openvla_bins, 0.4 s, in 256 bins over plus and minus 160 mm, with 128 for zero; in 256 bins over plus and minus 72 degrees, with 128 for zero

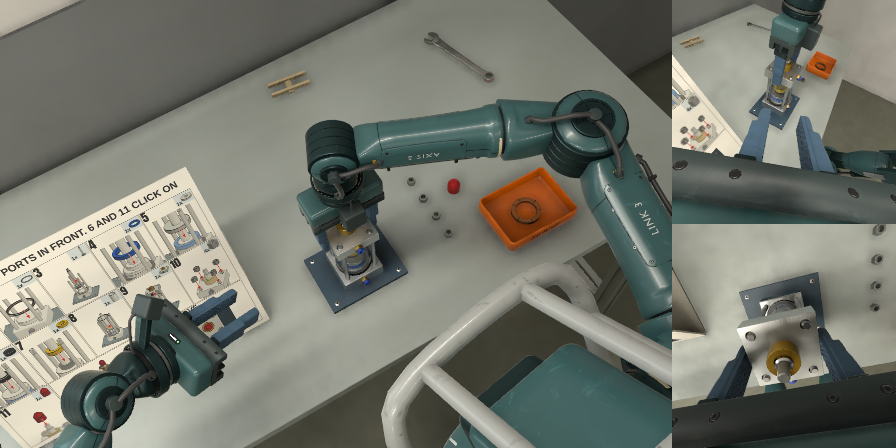R 17 8 998, 11 47 88, 87 -46 14, 70. L -126 109 860, 63 -39 67, 74 55 -38, 30. Base. Camera 1019, -11 -47 -88

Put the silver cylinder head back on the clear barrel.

129 131 135 128 128 128 138 128 128 128 128 128 128 70 128 128 128
